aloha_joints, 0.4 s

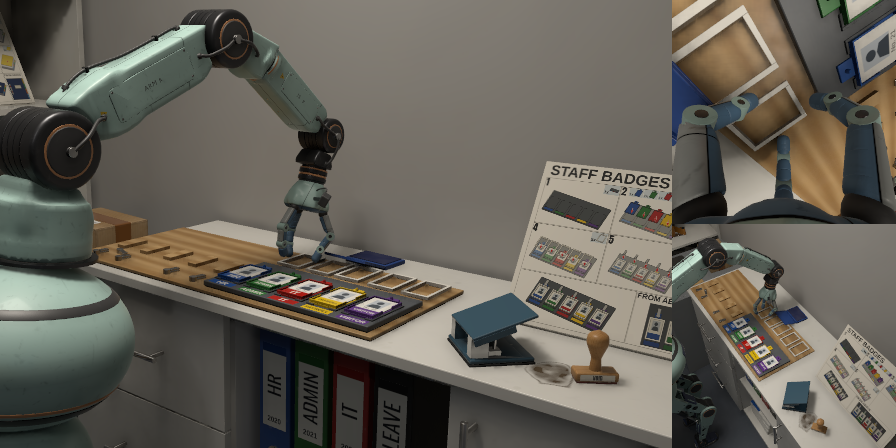R joints 3 51 71 -1 68 -122, 527 -28 38, -31 0 -95, -48 86 15, 66, tips 0 -41 146, 35 20 147, -36 20 147. Torso joints 281. Base. Camera -708 -1054 477, 78 58 -23, 60 -80 2
[0.044, 0.892, 1.246, -0.009, 1.186, -2.137, 0.46, 0.000, -0.041, 0.146, 0.035, 0.020, 0.147, -0.036, 0.020, 0.147, 0.281, 0.000, 0.000, 0.000]

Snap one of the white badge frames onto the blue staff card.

[0.044, 0.893, 1.246, -0.009, 1.183, -2.137, 0.37, 0.000, -0.030, 0.146, 0.026, 0.015, 0.147, -0.026, 0.015, 0.146, 0.281, 0.000, 0.000, 0.000]
